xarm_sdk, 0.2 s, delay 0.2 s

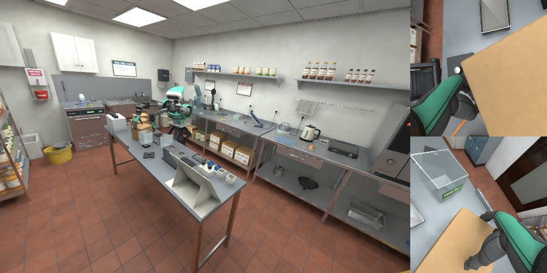R 600 -40 1037, -30 -7 -95, 92 23 -31, 96, tips 15 -6 125, 24 108 123, 7 109 124, -10 40 66, -21 39 60. L 421 -81 914, 25 -53 -81, 37 -72 58, 0, tips 12 -39 123, 27 -52 124, 6 -49 125, -10 -43 56, -22 -42 51. Base. Camera 1564 1535 1679, -77 -50 -38, -57 81 9
right.set_servo_cartesian([600.2, -39.6, 1037.2, -162.1, -0.2, 103.8])
right.set_gripper_position(850)
right.move_thumb(14.9, -5.6, 124.6)
right.move_index(24.2, 108.0, 122.6)
right.move_middle(6.6, 108.7, 123.7)
right.move_ring(-9.9, 39.8, 66.2)
right.move_little(-21.4, 38.9, 59.6)
left.set_servo_cartesian([421.2, -80.6, 914.4, 144.3, 0.9, 26.5])
left.set_gripper_position(0)
left.move_thumb(11.9, -39.3, 123.2)
left.move_index(27.2, -52.1, 124.0)
left.move_middle(6.2, -49.5, 124.7)
left.move_ring(-10.5, -43.4, 55.5)
left.move_little(-22.2, -41.5, 50.7)
base.move(0.0, 0.0, 0.0)

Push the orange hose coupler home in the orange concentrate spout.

right.set_servo_cartesian([593.1, -40.5, 1036.0, -161.0, -0.2, 103.9])
right.set_gripper_position(739)
right.move_thumb(15.0, -5.4, 124.4)
right.move_index(23.2, 82.1, 127.7)
right.move_middle(5.5, 81.7, 124.8)
right.move_ring(-10.0, 39.8, 66.4)
right.move_little(-21.2, 39.0, 59.8)
left.set_servo_cartesian([431.0, -78.7, 919.0, 143.7, -0.1, 26.8])
left.move_thumb(20.4, -74.4, 103.9)
left.move_index(20.3, -37.9, 116.9)
left.move_middle(4.3, -30.4, 113.7)
left.move_ring(-10.7, -43.7, 55.4)
left.move_little(-21.8, -41.5, 50.6)
base.move(-0.1, 0.0, 0.0)
